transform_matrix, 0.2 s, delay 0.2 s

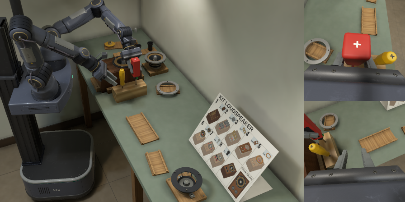R 439 -229 1019, 68 1 -73, 1 -100 0, 36. L 559 -73 974, 24 -68 -70, -94 -34 0, 42. Base. Camera 502 -1731 2109, 7 77 -63, 100 -9 0
right matrix: 0.729 0.007 0.684 0.439 0.004 -1.000 0.006 -0.229 0.684 -0.002 -0.729 1.019; gripper: 0.036
left matrix: 0.237 -0.942 0.239 0.559 -0.656 -0.337 -0.676 -0.073 0.717 0.003 -0.697 0.974; gripper: 0.042
base: 0.000 0.000 0.000

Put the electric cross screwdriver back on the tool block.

right matrix: 0.729 0.007 0.684 0.439 0.004 -1.000 0.006 -0.230 0.684 -0.002 -0.729 1.019
left matrix: 0.236 -0.942 0.239 0.559 -0.656 -0.336 -0.676 -0.073 0.717 0.003 -0.697 0.958; gripper: 0.032
